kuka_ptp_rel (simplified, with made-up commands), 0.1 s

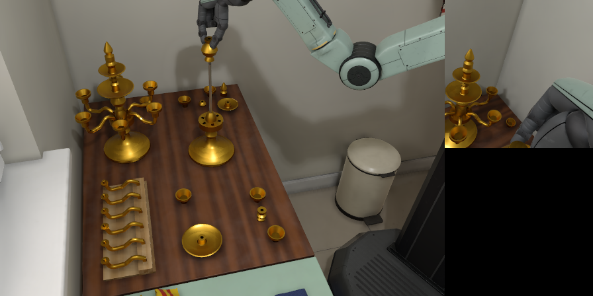R joints 56 49 88 -6 -96 31, 506 -610 423, 27 0 -96, 10 -99 2, 7, tips 20 36 149, 21 71 150, 8 54 75, -14 51 67. Torso joints 722. Base. Camera 1131 273 1009, -45 -58 -68, -80 60 0

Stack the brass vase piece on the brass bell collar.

PTP_REL {A1 -0.05, A2 -0.12, A3 -0.20, A4 -0.03, A5 0.31, A6 0.06}
GRIP(0.0)
